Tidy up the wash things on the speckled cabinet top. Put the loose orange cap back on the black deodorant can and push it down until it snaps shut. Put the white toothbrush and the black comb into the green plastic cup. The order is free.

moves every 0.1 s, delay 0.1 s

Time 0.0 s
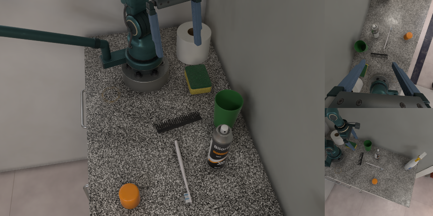C551 R507619387513597478408503461080

hold
R500501500501501500500
R499504499502503499500
R497508499506506499500
R495514498509510498500
R494518498512514497500
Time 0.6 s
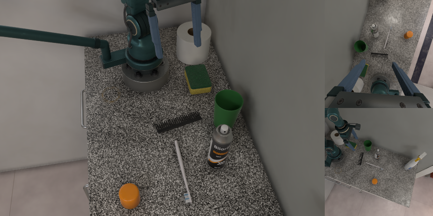C551 R506620387513597480407505464080

R494521497514516496500
R493522497516517495500
R493523496516517495500
R493523496516518495500
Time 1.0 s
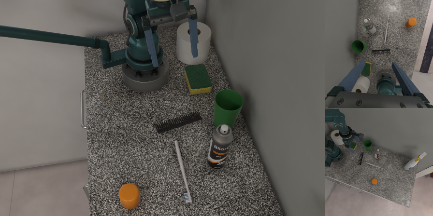C551 R504626386514599494403513481080

R493523497516518495495
R493523497516518495500
R492523497516518495491
R492523496516518495500
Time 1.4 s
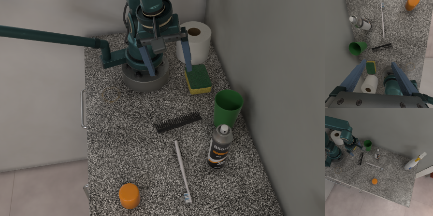C551 R502634385520597509402520505075

R491523496515518495497
R491524496515518495500
R491524496515518495497
R491524495515518495500
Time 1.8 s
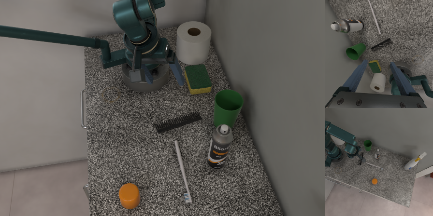C551 R499642384529593522407523529068

R491524495514518495496
R491524495514518495500
R491525495514519495497
R491525495514519495500
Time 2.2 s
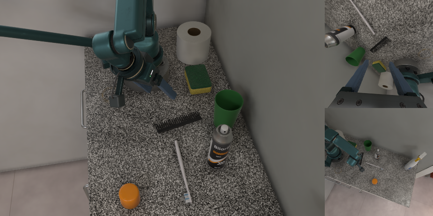C551 R496650382540587530417521551061

R490525495514519495500
R491525494513520495500
R491525494513520496500
R492525494512520496500
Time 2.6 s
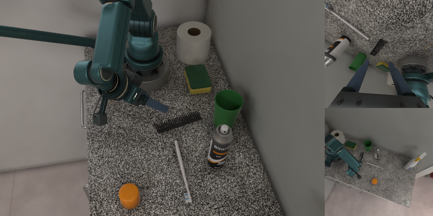C551 R493659380552578534432515571058

R492525495512520495500
R495522496512518495500
R498519498511516495500
R501514499509512496500
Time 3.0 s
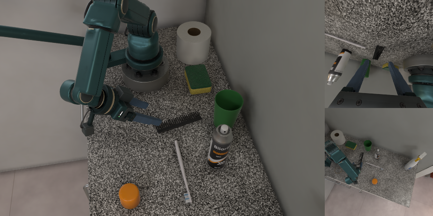C551 R491667379564570531451507587058

R502509500506509497500
R502505500504505498500
hold
hold
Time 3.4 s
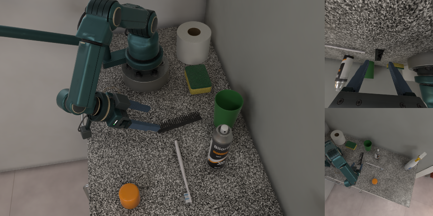C551 R491671378570565529461501592058

hold
R503505501
R505510502
R509518504
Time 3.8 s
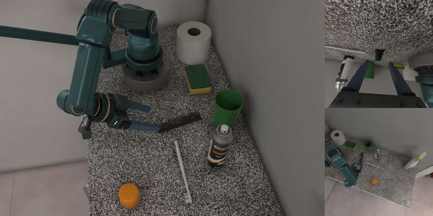C551 R492671378571564529462500592058

R511522505
R512523506500501500500
R511521505
R509517504
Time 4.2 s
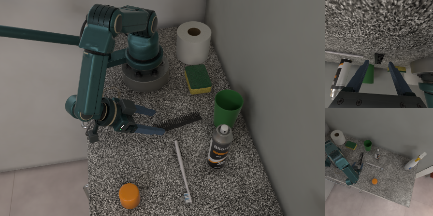C551 R495678380571564529462500593058

R507513503
R504508502
R502504501
hold
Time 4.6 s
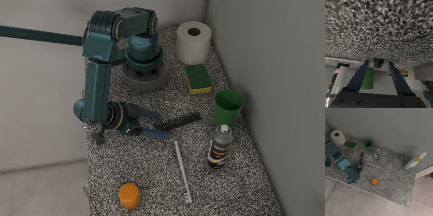C551 R497683381571564529463500593058

R500501500500500500460
R500501500500500500460
R500501500500500500460
R501501500500500500490
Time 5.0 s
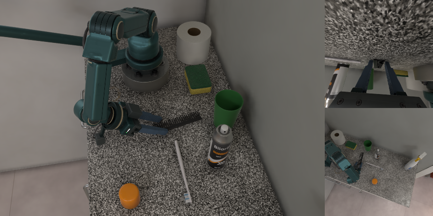C551 R497683381571564529463500593032

R501501500500500500490
R501501500500500500490
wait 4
R500495500499499501500
R501490500499497502500
R501484501497493504500
R503482501495489505500
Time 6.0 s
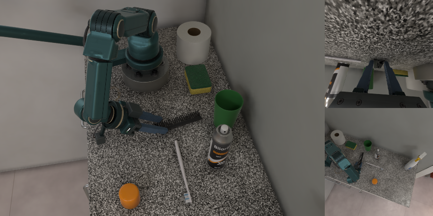C551 R498682381570565529462500592032

R506480501493484507500
R510480501491482507500
R514479501490480507500
R517478500490480507500
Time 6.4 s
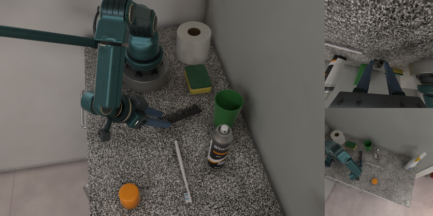C551 R499675381560572534448503585032

R519478500489480507500
R519478500489481507500
R519478501488481506500
R519478501488481506500
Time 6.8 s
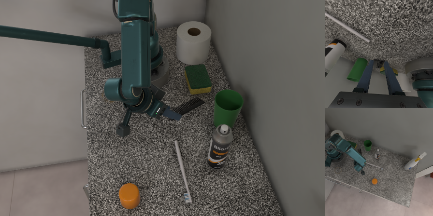C551 R505668382545581537429508570032

R518479501488482506500
R518479501488482507500
R517480502488482507500
R517480503487482507500
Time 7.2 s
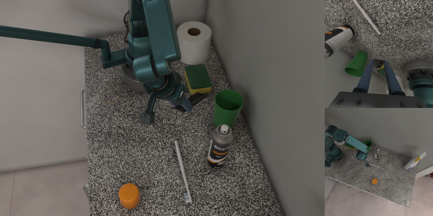C551 R511661382531589533415511552032

R516481504487482506500
R515481504487482506500
R514481504487482506500
R513481503486482507500
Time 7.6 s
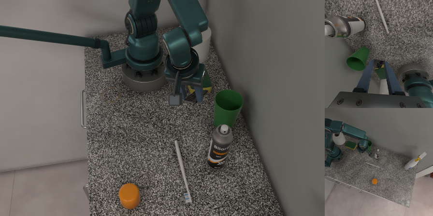C551 R517654383518596524405510531032

R512480503486483506500
R511479502485483506500
R510477501485484506500
R509476499484484505500
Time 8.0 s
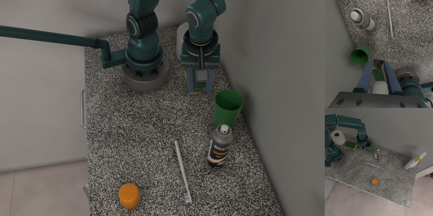C551 R521648384507599510401506509031

R509475497483485504500
R509473496482485503500
R509472496481486503500
R510472495481487502500
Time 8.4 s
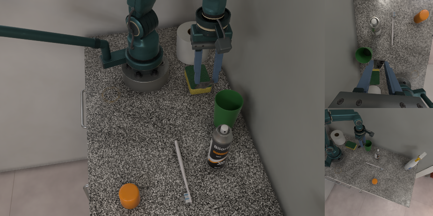C551 R524639384501600491400500491031

R513473495481487500500
R516475494481488498500
R521479495481488496500
R526484495481488495500
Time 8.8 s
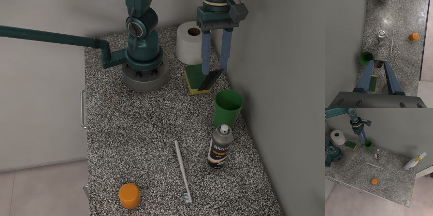C551 R528630382504595469403496476031

R530492497484488493500
R531499499488490492500
R526504501492493493500
R519506501496495495500
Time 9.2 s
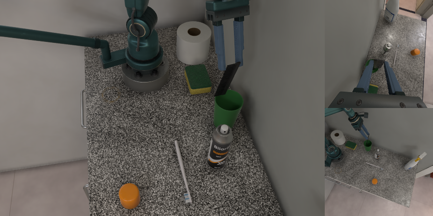C551 R537626381515587453407497464031

hold
hold
R501501500
hold
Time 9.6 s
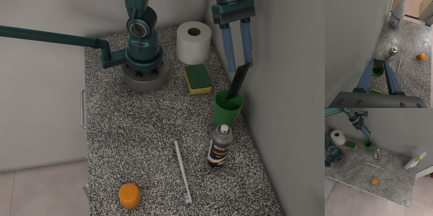C551 R542628381521584450408500460031

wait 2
R500505500
R500512500
R500524499
R501534499
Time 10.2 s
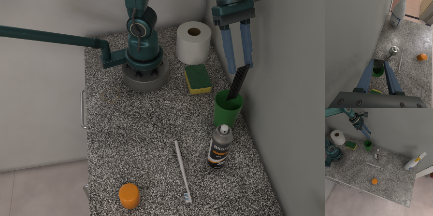C551 R542629381521584450408500460031

R501540498
R501541499
R500538499
R500534499
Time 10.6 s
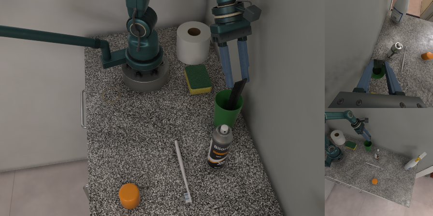C551 R542641381521584450408500461031

R500529499
R500525499
R500519500
R500514500
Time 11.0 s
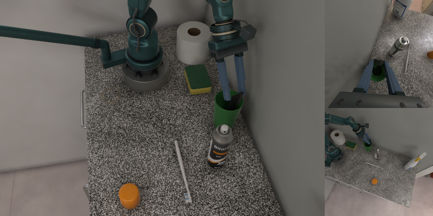C551 R542652380521584450408500460031

R500508501
hold
hold
hold
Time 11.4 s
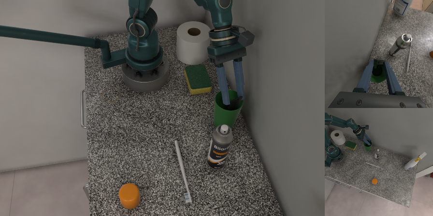C551 R542655380521584450408500460031

hold
R500500500500500500500
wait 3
R500500500500500500520
hold
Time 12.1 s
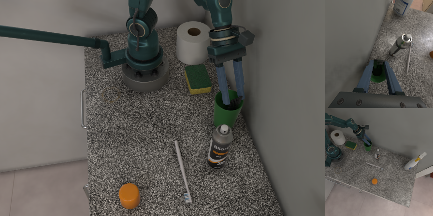C551 R542655380521584450408499460031

hold
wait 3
R500497501
R499492502500501500500
R497482504500503499500
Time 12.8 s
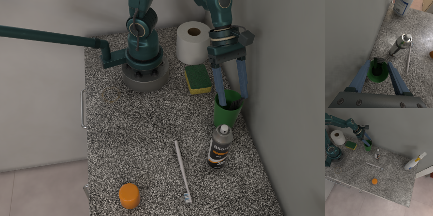C551 R542655380521584450408499460051

R495474505500506498500
R493474497499512498500
R492479487497517497500
R491484475495521497500
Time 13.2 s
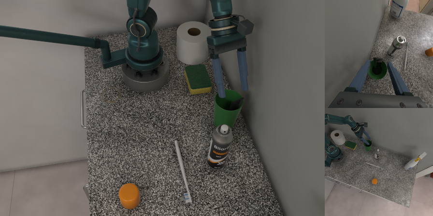C551 R541648381520583448406501466051

R489488467494523498500
R487490461494523498500
R485492459493523498506
R482493457493523498500
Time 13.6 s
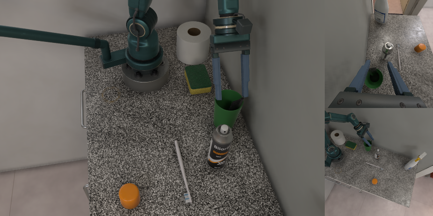C551 R538643372508580440401503490051

R479494456493523498506
R473496455493522497500
R468499455494521497506
R460505458496520498500
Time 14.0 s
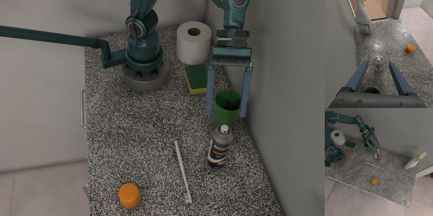C551 R531641357493575435402505516061

R453512462499519499505
R447520468501516501500
R443527474504514502504
R441531479505513502500
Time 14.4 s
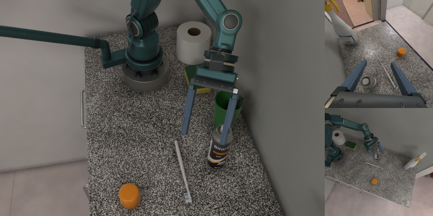C551 R517644343480574436408508538072

R441533482506512502500
R441533484506511501500
R443533485506511501500
R449533487506509500500
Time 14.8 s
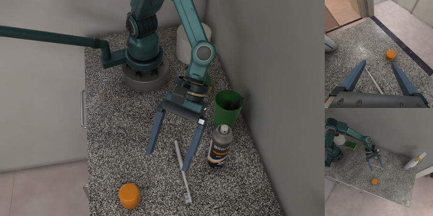C551 R498655336470577444414503551076

R458531489505507499500
R470526492504504498500
R481519494503503499500
R491511497
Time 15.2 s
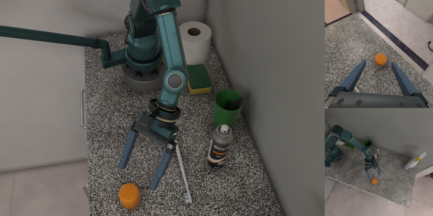C551 R482665332466581452419500559076

hold
hold
hold
R499504499
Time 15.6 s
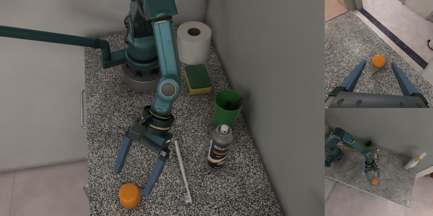C551 R480668331465582454420500560076

R498508497
R496516494
R494522492
R494525492
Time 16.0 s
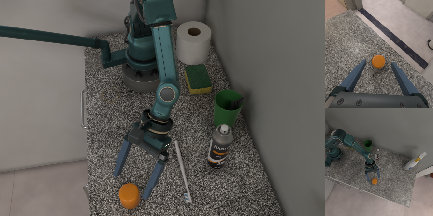C551 R479671330465582454420499560076

R494525493
R494522493
R495519494
R496515495
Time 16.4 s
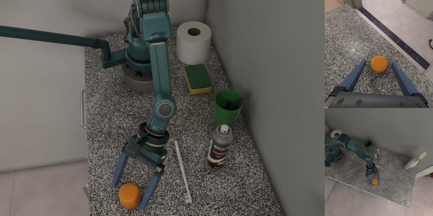C551 R477679327465582454420499560076

R498511496
R498507498
hold
hold
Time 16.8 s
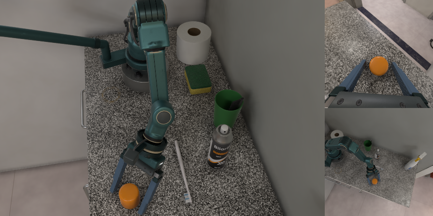C551 R476683326465582454420500560076

hold
hold
R500500500500500499463
hold
hold
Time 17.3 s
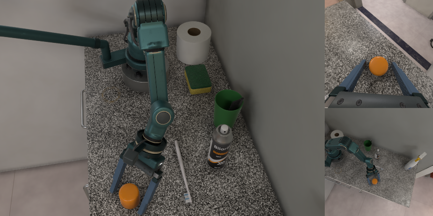C551 R476683326466582454420500560062

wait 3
R500500500500500500490
hold
hold
R500496500
R501490500500499501500
R506478501500495502500
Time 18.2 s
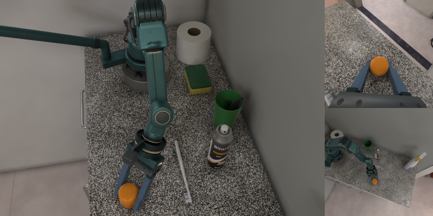C551 R476683326466582454420500560047

R513469503501491503500
R524462507501486504500
R533460510501483504500
R540459513501481503500
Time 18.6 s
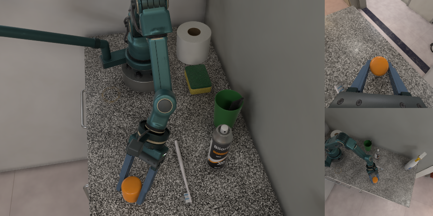C551 R480674327468581452415498553047

R543460515501480503500
R544461516501479502500
R544462517500479502500
R544462517500479501500
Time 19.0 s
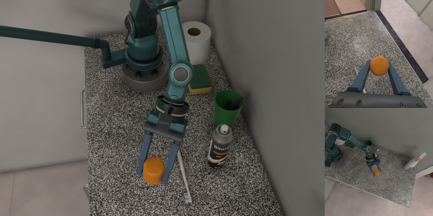C551 R494660332476580446406494532047

R544463518499479501500
R545464518499478500500
R545467520499478499500
R548472522499478498500
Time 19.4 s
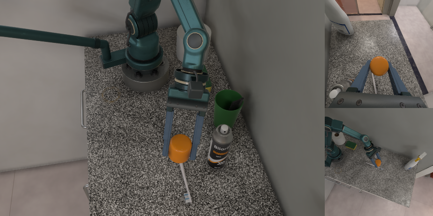C551 R508648338489580440401493509047

R549479524500479496500
R547489524502481495500
R542499523504484495500
R531505518505488497500
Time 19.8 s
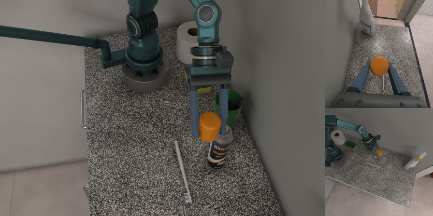C551 R524640346506579440401496484047

R520507513504492498500
R510506507
hold
hold
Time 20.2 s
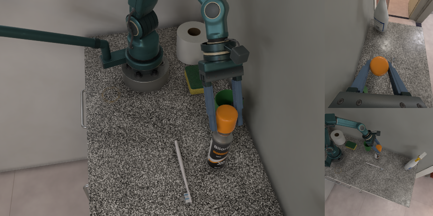C551 R532641351515582444404500473047

hold
R500500500
hold
R500502500
R501507499
R501513500
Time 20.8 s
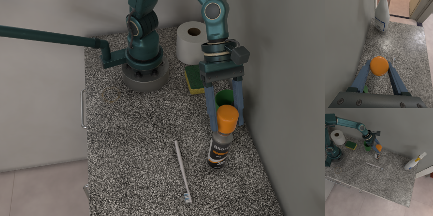C551 R533642351516582445404500473047

R501518500
R501519500
R501517500
R500515500
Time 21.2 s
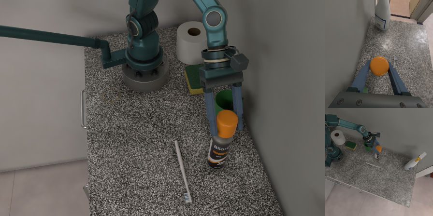C551 R533647351515582445404500473047

R500513500
R500512500
R500511500
R500510500
